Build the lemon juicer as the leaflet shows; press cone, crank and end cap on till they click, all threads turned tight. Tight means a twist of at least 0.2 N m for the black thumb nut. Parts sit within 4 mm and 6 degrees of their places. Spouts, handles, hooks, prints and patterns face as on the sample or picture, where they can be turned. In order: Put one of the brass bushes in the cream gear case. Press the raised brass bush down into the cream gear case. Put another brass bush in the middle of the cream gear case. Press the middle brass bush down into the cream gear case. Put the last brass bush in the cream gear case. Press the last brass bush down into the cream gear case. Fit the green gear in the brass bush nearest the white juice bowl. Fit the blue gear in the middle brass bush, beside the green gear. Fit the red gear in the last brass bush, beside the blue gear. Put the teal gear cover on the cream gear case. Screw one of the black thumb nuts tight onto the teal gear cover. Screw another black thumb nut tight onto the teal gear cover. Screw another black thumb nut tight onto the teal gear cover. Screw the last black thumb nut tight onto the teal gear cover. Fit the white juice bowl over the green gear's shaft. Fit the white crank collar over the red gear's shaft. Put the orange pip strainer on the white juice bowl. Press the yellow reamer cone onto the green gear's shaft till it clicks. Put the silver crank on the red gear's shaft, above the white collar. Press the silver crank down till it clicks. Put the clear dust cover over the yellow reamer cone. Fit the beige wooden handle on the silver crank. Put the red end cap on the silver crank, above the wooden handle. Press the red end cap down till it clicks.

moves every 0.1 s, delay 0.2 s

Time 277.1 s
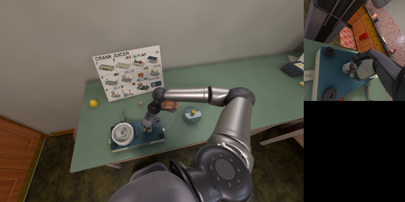C555 R499640304496600498446496416023t512521604i520556605m505557605r491536547e579579307 E478555

R499499500t500504500i500498500m500498500
Rt500499500i500501500m500501500
Rt500498500i500502500m499502500
R499498499t500497500i500503500m500503500
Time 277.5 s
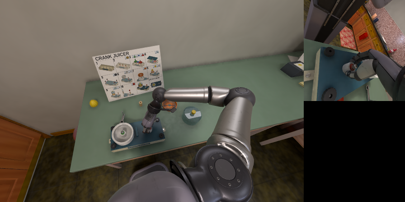C555 R499639304496600498446496416025t512520605i520557606m505558606r491536547e579579308 E478555

R499495499t500496500i500504500m500504500
R500485499t500494500i500508500m500507500r500499504
R500477499t501495500r501497505
R500479499m501504500r501498506
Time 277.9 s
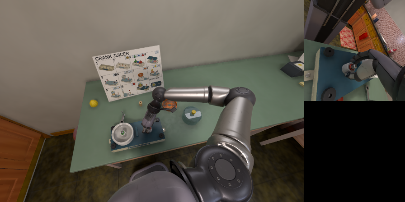C555 R499638304496600498446496416034t512516605i520562606m505562606r491536547e579578307 E478555

Rr500499505
hold
Rr500500502
R499500500
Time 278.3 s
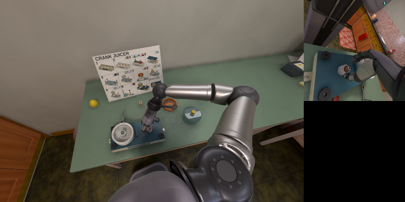C555 R499633304496600498446496416041t513512605i520566606m506566606r491534554e580576307 E478555

hold
Rt500495500i500507499m500503499r500500501
Rt500481499i500522496m499515498r499501513
Rt498467493i498535490m499530494r498521536
Rt498465486i498535485m498535489r498553539
Rt499475486m498529487r499574517
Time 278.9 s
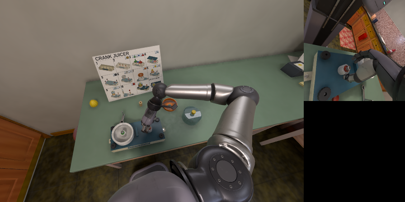C555 R499633304496600498446496416065t512501605i520581604m505576605r491533564e580576307 E478555

Rt502487491r500557497
hold
Rt501498497r500509494
R500499501t500502501i499496503m500496503r500496504
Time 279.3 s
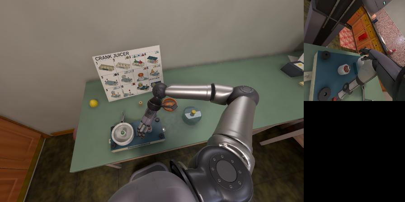C555 R499633304496600498446496416081t512470591i518609590m503609592r490606591e580576307 E478555

R506497510t500504503i499495504m500495504r500496504
R514494522t500504504i500496504m500495504r500495504
R523491534t500504503i500496504m500496504r500497502
R529491541501500499500e508500493
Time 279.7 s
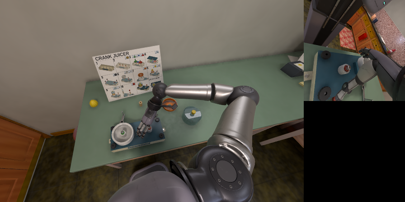C555 R500632306496600498447496416081t513472592i517606593m503606594r490606592e581576306 E478555

R532498545t500502501
R532507546501500498500t500501501i500498501m500499500
R531515546t500501501i500497502m500498501
R530520545i500499500m500499500
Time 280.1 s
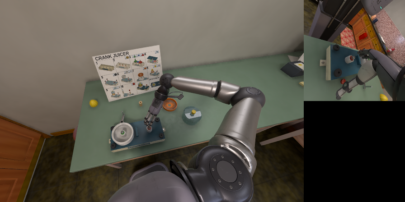C555 R510630320496600498446497416081t513475594i518603596m503603597r490603594e583576305 E478555

R530522544501500499500t500501500
R530524543i500501499m500501499
R530524542501500498500
R528525540501500498500
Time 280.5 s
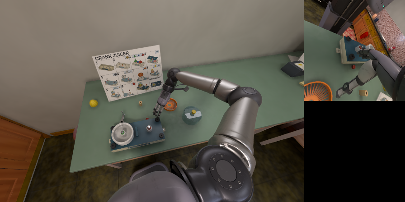C555 R521637336497600498446497416081t513477596i518601597m503602598r490603594e580577307 E478555

R523522534t501499500
R518517526502500499500
R510510515
R505503506501500499500
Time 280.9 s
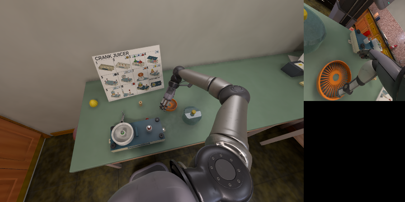C555 R530645349499600499446498416081t513477596i518602596m503603597r490603594e574580311 E478555

hold
hold
R499499499
hold
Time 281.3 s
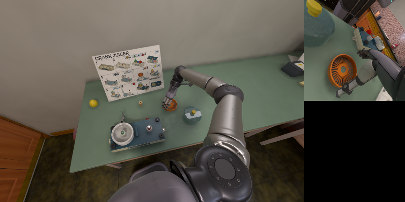C555 R532647352500600500446499416081t513476596i518602596m503603597r490603594e573580311 E478555

hold
R500509499
R500517500
R500521500
R499517500e495510501
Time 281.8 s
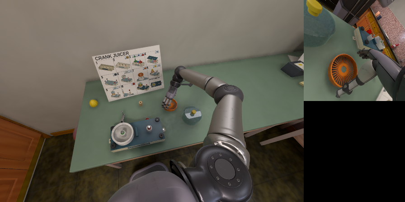C555 R532650352500600500446500416081t513476596i518602596m503603597r490603594e572581312 E478555

R499509499e498508500
hold
hold
hold
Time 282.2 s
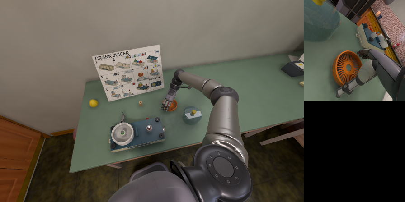C555 R532654352500600500446499416081t513476596i518602596m503603597r490603594e571584312 E478555

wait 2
Rt500505503i500495503m500495503r500495503
hold
Ri500496503m500496503r500495503
Ri500497502m500496503r500496503
Rt500501501i500496503m500496503r500496503
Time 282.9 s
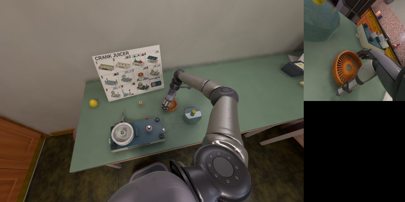C555 R532654352500600500446499416081t513480598i517598599m503599599r490599597e571584312 E478555

Rt500502501i500495503m500495503r500496503
Rt500503501i500495503m500495503r500495503
Rt500503502i500494503m500495503r500494502
Rt500499499i500499500m500495502r500494502
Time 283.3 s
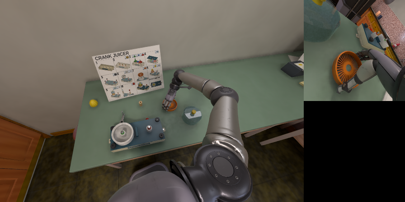C555 R532654352500600500446499416081t513482600i517594602m503594603r490594600e571584312 E478555

R500500499t500502501i500497502m500499500r500495501
Rt500509503i500495502
Rt500514505i500492503m500498500
Rt500514504i500490503m500496501
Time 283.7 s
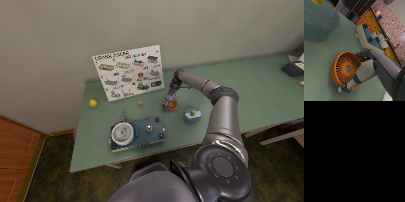C555 R532654352499600500446499416081t513483600i517593603m503592604r490587602e571584312 E478555

Rt499512503m500495501r500497501
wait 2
R493487494500503500500
R485474488500506500500
R473462478500511500500
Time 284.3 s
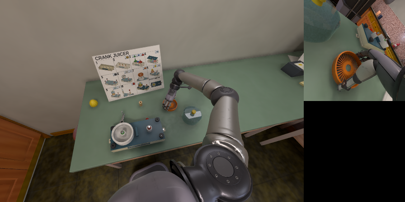C555 R532653352500600500446500416081t513485601i518593603m503592604r490588602e571583312 E478555

R464460469500514500500
R458460464500516500500t498510502i500489504m500494501
R455462462500516500500
R453466461500516500500
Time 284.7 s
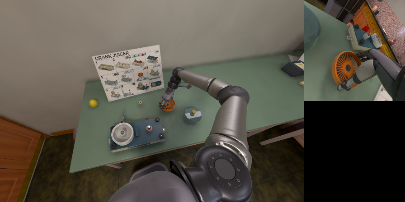C555 R523642345500600500436500423081t513485601i518593603m503592604r490588602e579577308 E478555

R451471459499516500500e506495495
R449476458499516501500
R449479458499516501500
R448482457500516501500
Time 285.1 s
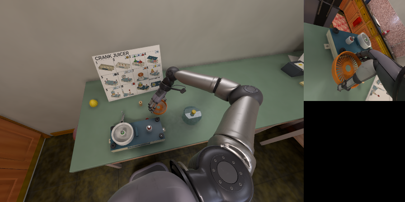C555 R507631332501600500422501437081t513486601i518593603m503592604r490588602e582575306 E478555

R448485456500516500500
R447488456500517500500
R447491456500517500500e474494518
R447496456499516501500t498509502i499488504m501494501
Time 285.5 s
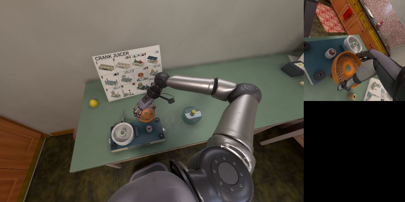C555 R489625317501600501412501453081t513485601i518593603m503592604r490588602e577572309 E478555

R449500457499516501500
R456503463499514501500e461498519
R465504471500511501500e464499514
R478503482500507501500e477501509
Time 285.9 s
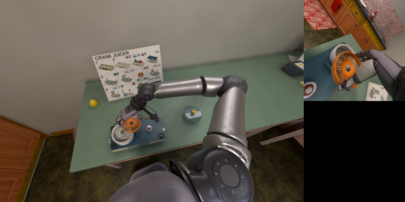C555 R472624302501600500404501471081t513485601i518593603m503592604r490587603e564570316 E478555

hold
hold
hold
hold
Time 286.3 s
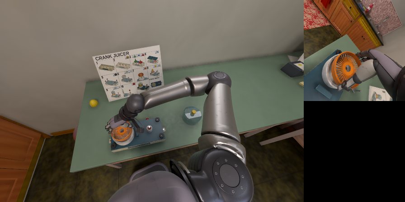C555 R465626296500600500402500478081t513485601i518593603m503592604r490587603e559571318 E478555

R499500499499500500500
R499502499498500500500
R499504500497500501500
R499506500496500501500
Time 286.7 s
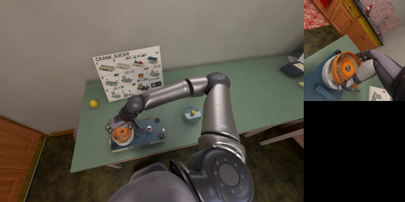C555 R465627296499600499402499478081t513485601i518593603m503592604r490587603e559572318 E478555

R499506500496500501500
R499506500497500501500t498508502r501497501
R499506499
R500506499
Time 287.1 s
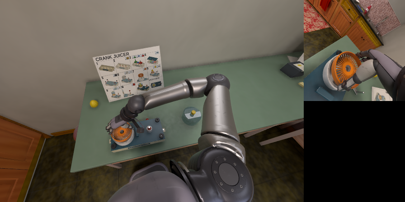C555 R464629296498600495402497478081t513485601i518592603m503592605r490587603e559573318 E478555

R499505499
R499505499
R499505499
R499506499
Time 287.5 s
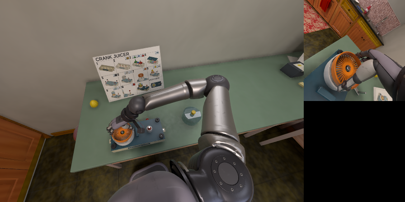C555 R464631296498600494402497478081t512484601i518592603m504591605r490587603e559574318 E478555

R500506499
R500506499
R500506499
hold
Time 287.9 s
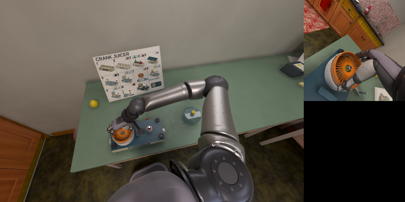C555 R465633296498600494402497478081t512484601i518592603m504591605r490587603e559575318 E478555

hold
R499499500t500508502i499489503r500498500
hold
hold
hold
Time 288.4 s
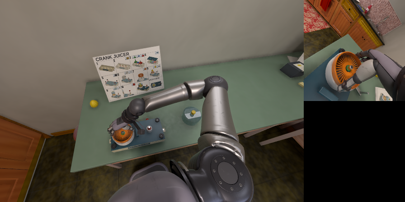C555 R465634296498600495402497478081t513484601i518592603m504591605r490587603e559575318 E478555

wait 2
Rt499504501i499495502m500498500
R499499499t501500500i500500501m500500501r500500501
Rt500498499i500501499m500501499r500502500
Rt500497498i500502498m500502498r500503499
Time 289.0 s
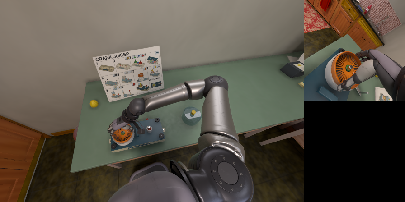C555 R465633296498600495402497478081t513484601i517593603m503592604r490587602e559575318 E478555

R499498499t499497498i500504497m500504497r500504498
R499496499t499495496i500509493m500509494r500512493
R499490499t499494496i500511492m500509494r500513493
R499484499t499497497i500507494m500506496r500510494
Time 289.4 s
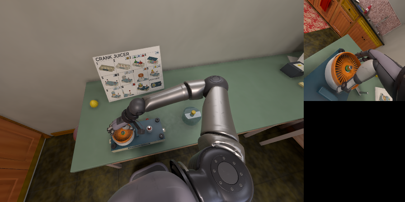C555 R465633296498600494402497478081t513480599i517594602m503595602r490591601e559575318 E478555

R499480499t500499499i500503498
R500480499
R500486499
hold
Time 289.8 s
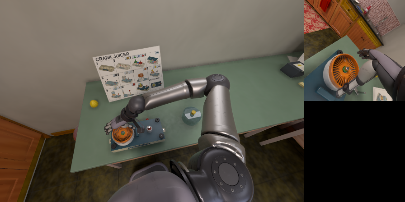C555 R464628296498600494402497479081t512476595i517602596m503603597r490603594e560572318 E478555

R499498499
hold
hold
hold
B501499501
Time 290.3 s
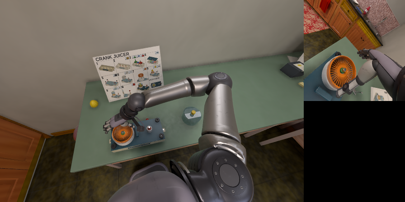C555 R465625296498600494402497478081t513476596i517602596m503603597r490603594e560571318 E478555

B507494507
B519486519
B532476532
B541470541
B544468543
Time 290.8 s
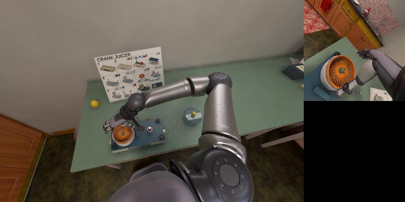C555 R465625297498600495402497478081t513476596i517602596m503603597r490603594e559571324 E478555

B541470540
B532476532
B519486520
hold
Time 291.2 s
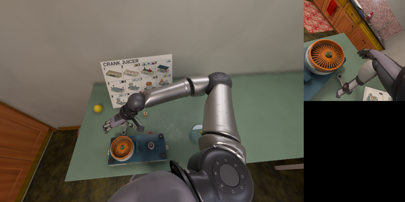C555 R464626295498600494402497478081t513476596i517602596m503603597r490603594e559571319 E478555

hold
hold
hold
hold
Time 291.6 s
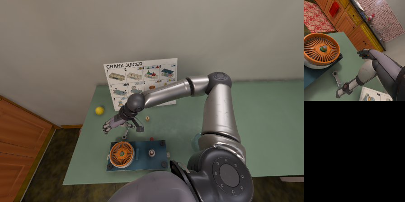C555 R465625296498600495402497478081t513476596i517602596m503603597r490603594e560571319 E478555

hold
hold
hold
R489500508501506500500t500502502i500496503m500497503r500496502e492504502
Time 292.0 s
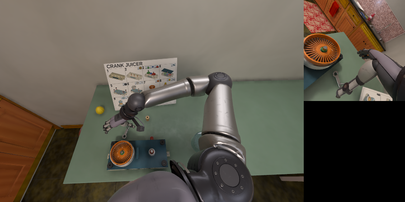C555 R465625296498600494402497478081t513476596i517602596m503603597r490603594e560571318 E478555

R478501519501511500500t500510506i500488507m500488507r500488507
R467502529501517499500t500512507i500487508m500487508r500488507
R462503533501520499500i500487506m500487505r500489505
R460506534501521499500t500507503i500488503m500488502r500489502e463500507
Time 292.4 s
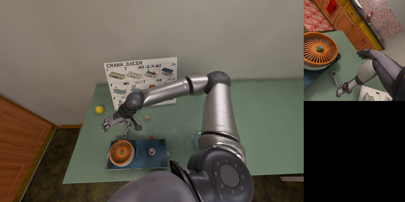C555 R460623300498600495401497486081t512481599i517595601m503596602r490596599e555569320 E478555

R460507535501522500500t500512502i500490501m500488500e464506506
R460508535502522500500t500512502m500495500r499494500
R460510535502522500500i500497500m500496500r499495500
R460513534502522499500t500502500m500499500r500496500
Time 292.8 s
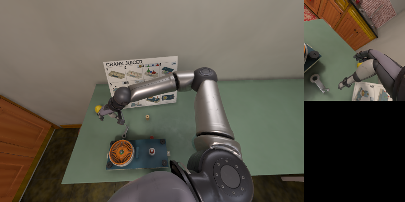C555 R445626314498600496401498515070t513497605i517579605m503580605r490583602e542571322 E478555

R461514534501522499500t500505501i500495501m500497500
R461515534501522499500t500502500i500498500m500499500
R462517534501522499500t500507500i500496500m500498500e455514492
R462518533501522499500t500512500i500494500m500497500e454517489
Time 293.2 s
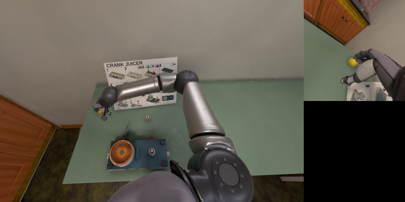C555 R433631324499600498407500537063t513501605i517576606m503578605r490579602e528573321 E478555

R464519532501521499500t500497500i500503500m500501500
R468518528501518499500
R475514523501515499500t500492499m500502500
R484509513
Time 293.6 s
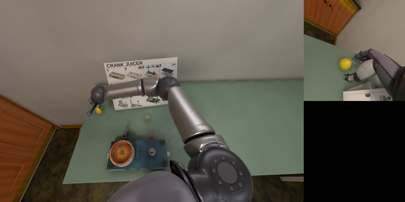C555 R420637336500600498419501559058t513506605i517575606m503577605r490579602e512578316 E478555

R493504506501505500500
hold
hold
hold
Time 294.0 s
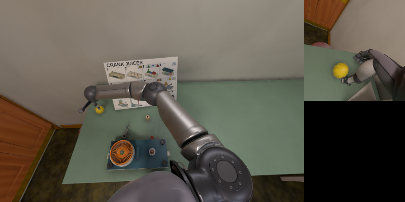C555 R415640341500600499426501568065t513500604i517578606m503578605r490579602e505579313 E478555

hold
hold
R500508498501500500500
R500517497
R500525497
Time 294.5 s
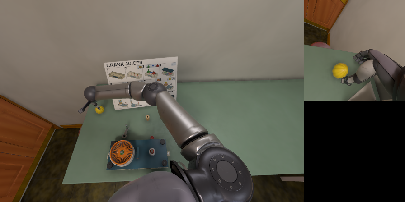C555 R415640341500600500426500568065t513500604i517578606m503578605r490579602e505579313 E478555

R500526498e496516496
R500524498e498516495
R500521498
R500516499
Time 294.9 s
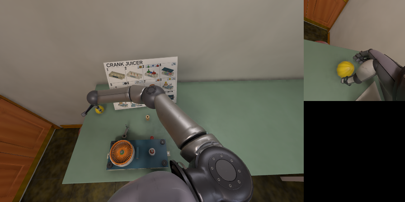C555 R415650340500600500426500568065t513500604i517578606m503578605r490579602e504584312 E478555

R500513499
hold
R500503499
hold
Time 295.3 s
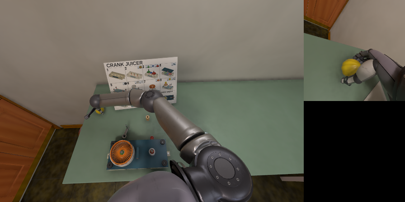C555 R415655340500600500426500568065t513500604i517578606m503578605r490579602e503587311 E478555

hold
Rt500506500i500496500m500495500r500494500
hold
Rt500506500i500496500m500495500r500494500
Rt500505500i500496500m500495500r500495500
